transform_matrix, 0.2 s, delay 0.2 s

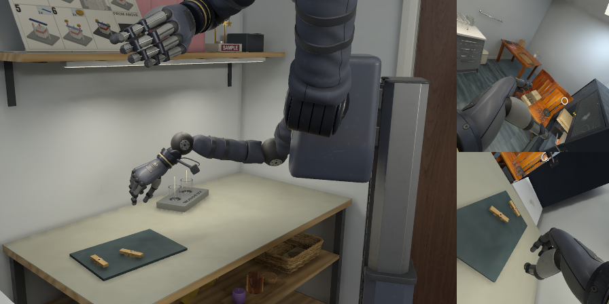R 613 -169 129, 40 -14 -90, 46 88 7, 15, tips 14 26 125, 15 68 126, 7 43 74, -10 40 66, -21 39 59. L 365 414 614, 77 50 -39, 55 -83 3, 96, tips 15 12 123, 21 -106 124, 4 -106 125, -13 -107 122, -28 -104 102. Base. Camera 23 1093 609, 23 -95 -23, -97 -24 1
right matrix: -0.788 0.464 0.404 0.613 0.449 0.883 -0.138 -0.169 -0.420 0.073 -0.904 0.129; gripper: 0.015; thumb: 0.014 0.026 0.125; index: 0.015 0.068 0.126; middle: 0.007 0.043 0.074; ring: -0.010 0.040 0.066; little: -0.021 0.039 0.059
left matrix: 0.310 0.551 0.775 0.365 0.236 -0.834 0.498 0.414 0.921 0.028 -0.389 0.614; gripper: 0.096; thumb: 0.015 0.012 0.123; index: 0.021 -0.106 0.124; middle: 0.004 -0.106 0.125; ring: -0.013 -0.107 0.122; little: -0.028 -0.104 0.102
base: 0.000 0.000 0.000

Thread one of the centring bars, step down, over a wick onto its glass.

right matrix: -0.868 0.260 0.423 0.612 0.263 0.963 -0.052 -0.072 -0.421 0.066 -0.905 0.103; thumb: 0.015 0.026 0.125
left matrix: 0.311 0.550 0.775 0.365 0.236 -0.834 0.498 0.414 0.921 0.028 -0.389 0.614
